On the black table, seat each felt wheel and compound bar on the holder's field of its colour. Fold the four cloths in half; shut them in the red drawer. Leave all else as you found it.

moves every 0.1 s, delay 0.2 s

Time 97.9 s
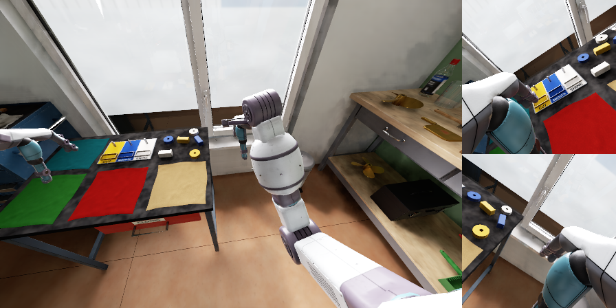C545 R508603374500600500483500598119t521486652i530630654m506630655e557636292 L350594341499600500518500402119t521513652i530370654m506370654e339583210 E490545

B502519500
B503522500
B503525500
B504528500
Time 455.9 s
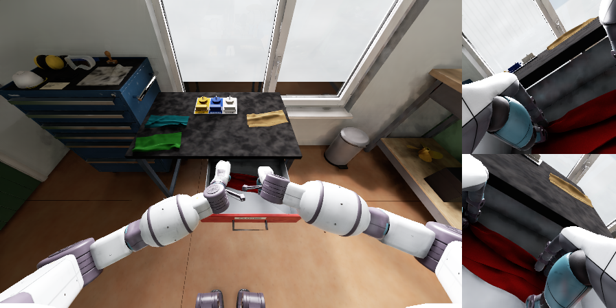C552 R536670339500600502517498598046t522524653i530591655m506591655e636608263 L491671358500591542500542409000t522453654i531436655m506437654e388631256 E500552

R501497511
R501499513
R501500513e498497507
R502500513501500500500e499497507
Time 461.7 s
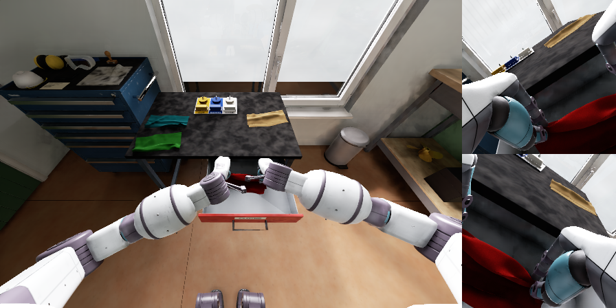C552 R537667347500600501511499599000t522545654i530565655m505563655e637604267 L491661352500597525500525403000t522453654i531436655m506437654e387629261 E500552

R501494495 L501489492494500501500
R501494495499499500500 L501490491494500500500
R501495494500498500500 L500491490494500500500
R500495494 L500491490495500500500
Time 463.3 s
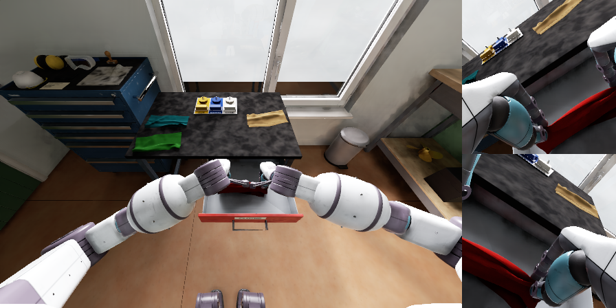C552 R537661337499600496503504600000t522545654i530565655m506562655e642600263 L491649333501600496500496400000t522453654i531436655m506437654e389628266 E500552

R500500492498499500500 L500500486495500500500
R500500492498499500500 L500500486496500500500
R500500494498499500500e503495501 L499500488496500500500
R500500495 L499500491
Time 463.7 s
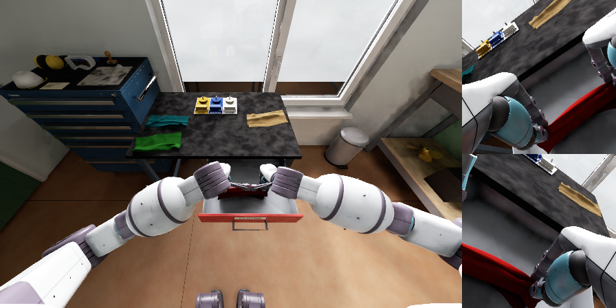C552 R537660333499600494501506600000t522545654i530565655m506562655e643599262 L491649327500599490500490401000t522453654i531435655m506437654e389629264 E500552

R501500498499499500500 L499500494498500500500
R501501498 L500500496
hold
hold
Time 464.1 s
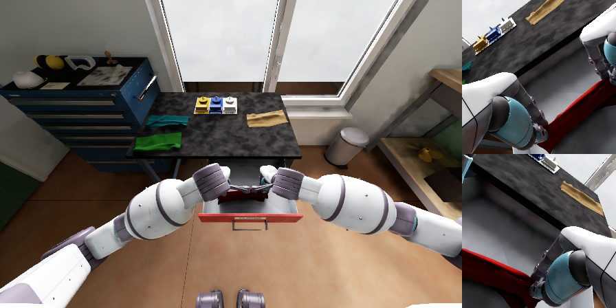C552 R537661332500600492499508600000t522545654i530565655m506562655e644598262 L491650323500599487500487401000t522453654i531435655m506437654e389629263 E500552

R500500500
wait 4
R500500499 L500501500
R500500497
R501500496 L500501501501500500500e498498503
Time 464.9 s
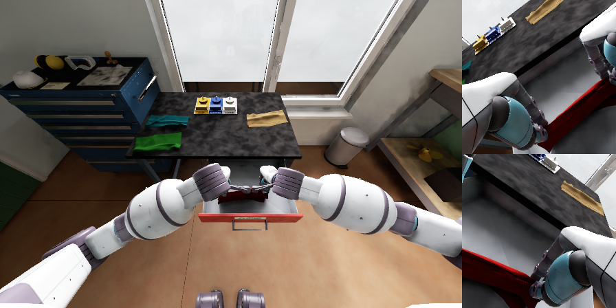C552 R537661332499600492499508600000t522545654i530565655m506562655e644598262 L491649323500599486500486401000t522453654i531435655m506437654e390629263 E500552

R501500496
R500501496 L501501502501500500500
R500501496 L501502502501500500500
R500501497 L501504504502500500500
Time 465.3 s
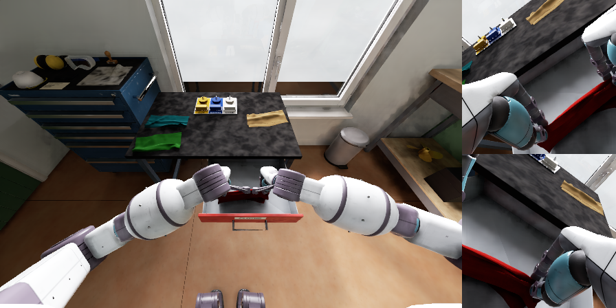C552 R537660330499600492499508600000t522545654i530565655m506562655e645598262 L491649324500599487500487401000t522453654i531435655m506437654e389629264 E500552

R500500498 L501504505502500500500
R500502499501500500500 L501505507502500500500
R500504500 L500506510503500500500
R500506501501500500500 L500508512503500500500
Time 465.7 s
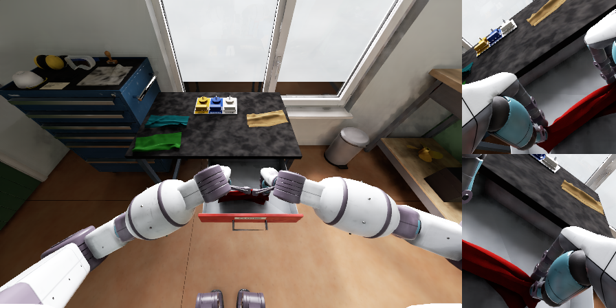C552 R537661329499600492499508600000t522545654i530565655m506562655e645598261 L492651325500599489500489401000t522452654i531435655m506437654e389629263 E500552

R500507503501500500500 L500510513503500500500
R500508506502500500500 L499512514503500500500
R500508509502500500500 L499513515504500499500
R500509510502500500500 L499514515
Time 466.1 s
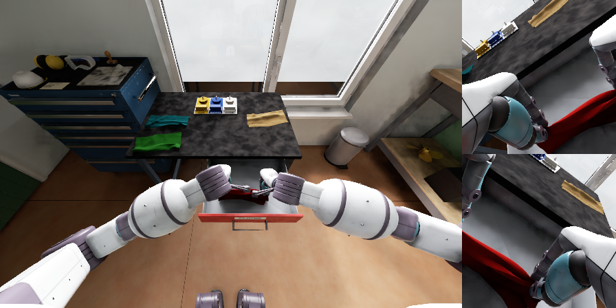C552 R537663329500600494499506600000t522545654i530565655m506562655e645599260 L492654330500600493500493400000t522452654i531435655m506437654e389629263 E500552

R500510510502500500500 L499516514503500500500
R501511508503500500500 L499516514503500500500e498499499
R500511507503500500500 L500517512503500500500e498499499
R500510505 L500515510
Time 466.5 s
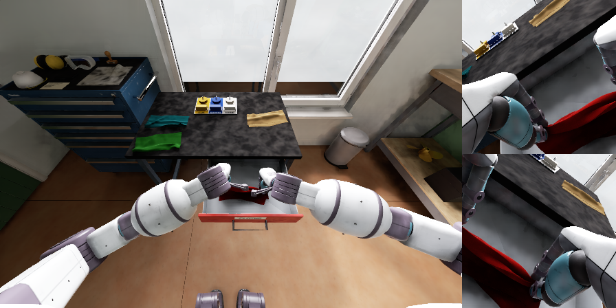C552 R537666333500600496499504600000t522545654i530565655m506562655e643600260 L491660336500600497500497400000t522452654i531435655m506437654e389629262 E500552

R500508504 L500515508502500500500
R500506503 L500512507
R500505502 L500510505
R500504501 L500508504500500499500
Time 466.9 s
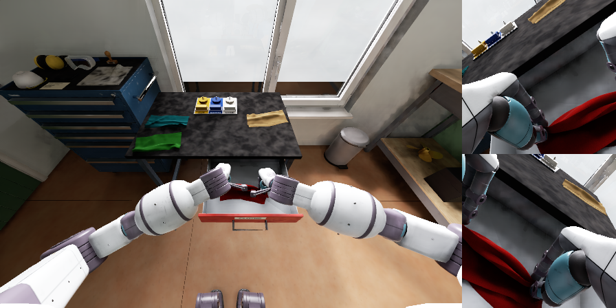C552 R537671336500600499499501600000t522545654i530565655m506562655e642602260 L491666341500600500500500400000t522452654i531435655m506437654e389629262 E500552

R500503501 L500507503
R500503501 L500507503
R500503501 L500506502
hold
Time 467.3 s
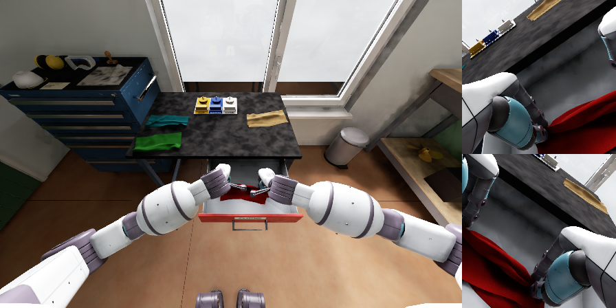C552 R537672337500600499499501600000t522545654i530565655m506562655e642603260 L491670343500600500500500400000t522452654i531435655m506437654e389630262 E500552

hold
hold
R500499499 L500499500
R500496499e502496502 L500496499
R500491499e503494504 L500491496
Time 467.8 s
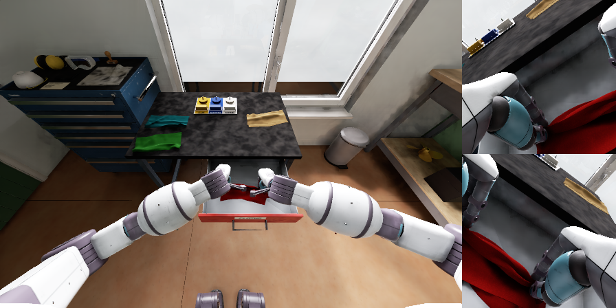C552 R537673337500600499499501600000t522545654i530565655m506562655e641603260 L491671343500600500500500400000t522452654i531435655m506437654e389630261 E500552

R500485499499500500500 L500486494499500500500
R500479499498500500500 L500481492498500500500
R500474499498500500500 L500476491498500500500e498495508
R500473498498500500500 L499474490498500501500
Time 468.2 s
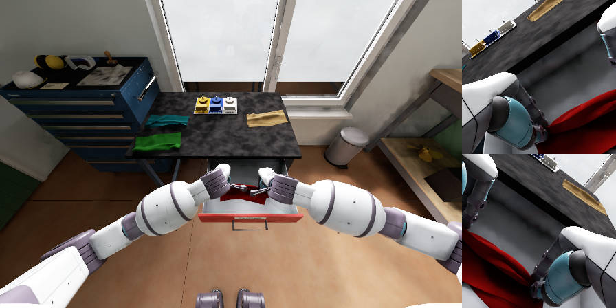C552 R537669336500600498499502600000t522545654i530565655m506562655e642601261 L491668342500600500500500400000t522452654i531435655m506437654e389630261 E500552

R499473499498500500500 L499474491498500501500
R498473501498500500500 L499474493497500500500
R497473502498500500500 L498473497
R496473504498500500500e499491514 L497472500498500500500
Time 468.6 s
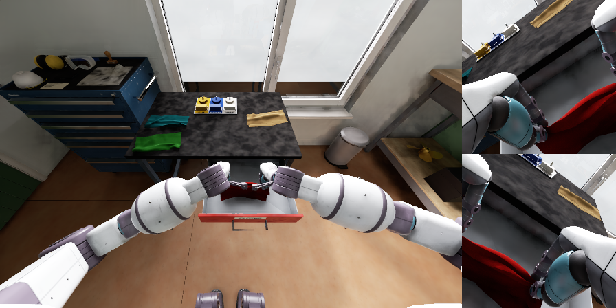C552 R537658336499600496500504600000t522545654i530565655m506562655e644598263 L491658338500600498500498400000t522452654i531435655m506437654e388628264 E500552

R496473506498500500500 L496473502498500501500
R496473508 L495473505e500491516
R495474508498500500500 L495474507498500500500
R494474509 L494473509
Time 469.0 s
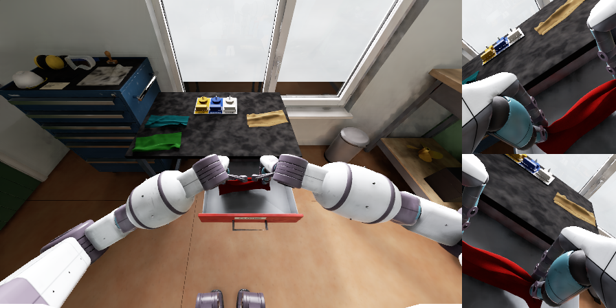C552 R536647337499600494500506600000t522545654i530565655m506562655e643595268 L490647337500600495500495400000t522452654i531435655m506437654e389626268 E500552

R494475509 L494474510
R493475511499500500500 L494475511499500501500
R493477512 L493476512
R491479515 L491478514499500500500
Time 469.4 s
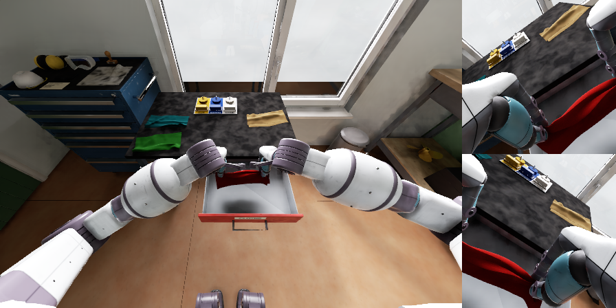C552 R533637340499600492500508600000t522545654i530565655m506562655e641593274 L487636340501600494500494400000t522452654i531435655m506437654e389623274 E500552

R489481517e487496521 L489481516e494488512
R487485518501500499500 L487484519501500500500
R487488520502500500500 L486487521502500500500
R486492521502500500500 L486491521502500500500
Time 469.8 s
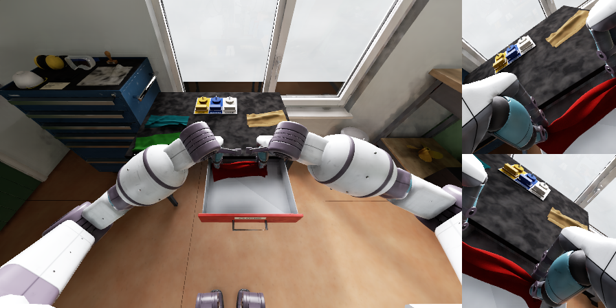C552 R530628346499600491500509600000t522545654i530565655m506562655e636592282 L484627346500600492500492400000t522452654i531435655m506437654e388619279 E500552

R486492522503500500500 L486492521502500500500
R486493522 L486493522503500500500
R486493522503500500500 L485493522503500500500
R485493522503500500500 L485493522503500500500
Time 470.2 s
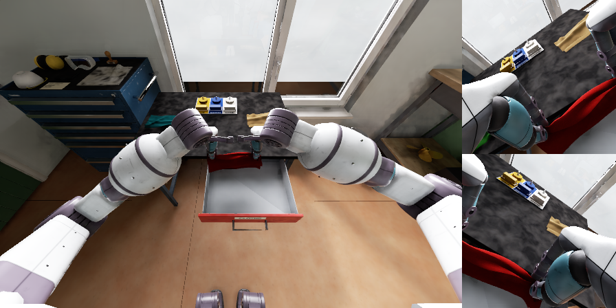C552 R524624355500600494500506600000t522545654i530565655m506562655e630593289 L478622354500600495500495400000t522452654i531435655m506437654e385615282 E500552

R486494520503500500500e486498516 L486494522
R488494518 L488495519502500500500
R491496515502500500500 L490496515502500499500
R493497510 L493496510
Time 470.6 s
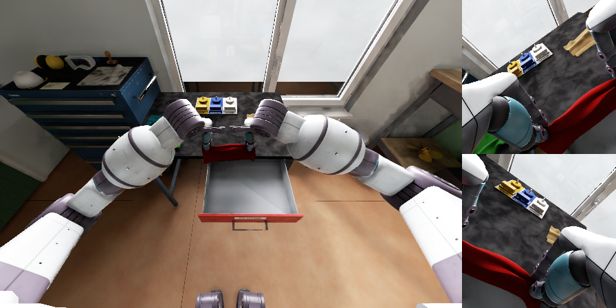C552 R518621364500600497500503600000t522545654i530565655m506562655e623593296 L472620363500600498500498400000t522452654i531435655m506437654e382612283 E500552

R497498506 L496498505501500500500
R499499502 L499499502
hold
L500500500
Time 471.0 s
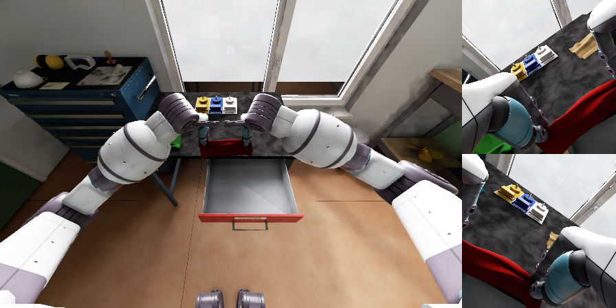C552 R515619368500600499500501600000t522545654i530565655m506562655e620592299 L469618368500600500500500400000t522452654i531435655m506437654e381610283 E500552

hold
hold
hold
hold
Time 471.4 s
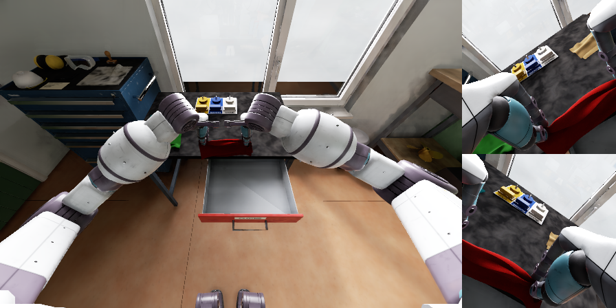C552 R515619368500600499500501600000t522545654i530565655m506562655e620592299 L469618368500600500500500400000t522452654i531435655m506437654e381610283 E500552

hold
hold
R499501501 L500501501
R498502503 L499502503e498497500
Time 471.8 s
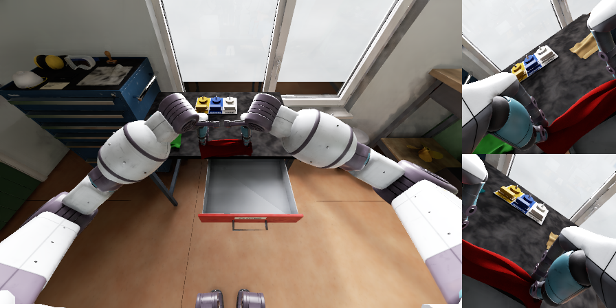C552 R515619368500600499500501600000t522545654i530565655m506562655e620592299 L469618368500600500500500400000t522452654i531435655m506437654e381610283 E500552

R497504506 L498504506e497497500
R496505509501500500500 L496506509
R495508512 L496510511
R495509514 L495510514
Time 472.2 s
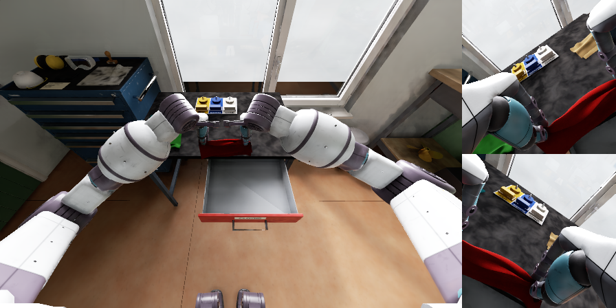C552 R514620370500600499500501600000t522545654i530565655m506562655e619593300 L468619370500600500500500400000t522452654i531435655m506437654e380610283 E500552

R495509516 L495510516
R496508517 L496509518
R497507519 L497508518
R498507519 L498507519
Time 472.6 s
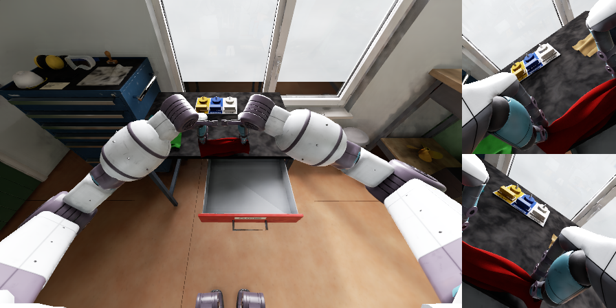C552 R512624375500600500500500600000t522545654i530565655m506562655e616594301 L467623375500600500500500400000t522452654i531435655m506437654e380610283 E500552

R499507519e495498505 L498506519
R498506518 L499506519
R499506518 L498507518
R499507518 L499508518
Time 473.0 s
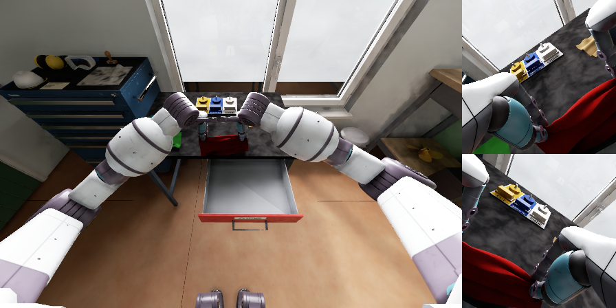C552 R511627383500600499500501600000t522545654i530565655m506562655e613594303 L466626383500600500500500400000t522452654i531435655m506437654e383610285 E500552

R500507519 L499507518
R500508518 L500507518
R500508518 L500508518
R500509517 L500509518e505498507
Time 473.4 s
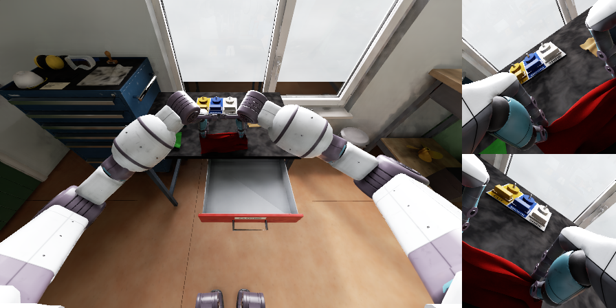C552 R511630391500600499500501600000t522545654i530565655m506562655e610594305 L465629390500600499500499400000t522452654i531435655m506437654e385610288 E500552

R500509518 L500509518
R500510517e495499504 L500509518
R500510517e495499504 L501510517
R501511516e494500503 L500511516
